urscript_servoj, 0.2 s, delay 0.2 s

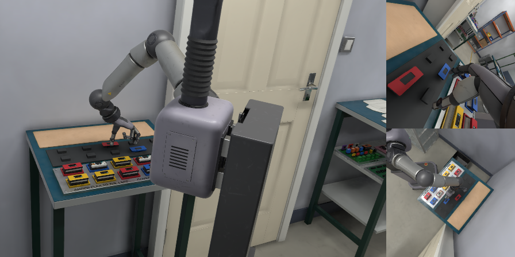R joints 125 41 5 93 112 71 -19, 386 -400 906, -1 0 -100, -75 -66 0, 73, tips 12 -4 105, 20 82 105, 5 82 105, -9 34 55. Torso joints 833. Base. Camera -163 882 1626, 21 -89 -41, -95 -28 13
servoj([2.1859, 0.7115, 0.0959, 1.6296, 1.9554, 1.2407, -0.3359])
rq_move(23)
set_thumb([0.012, -0.004, 0.105])
set_index([0.020, 0.082, 0.105])
set_middle([0.005, 0.082, 0.105])
set_ring([-0.009, 0.034, 0.055])
set_torso([0.833])
set_base([0.000, 0.000, 0.0000])

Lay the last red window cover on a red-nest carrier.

servoj([1.9147, 0.6535, 0.2414, 1.1768, 2.0552, 1.3143, -0.5589])
rq_move(24)
set_thumb([0.013, -0.003, 0.105])
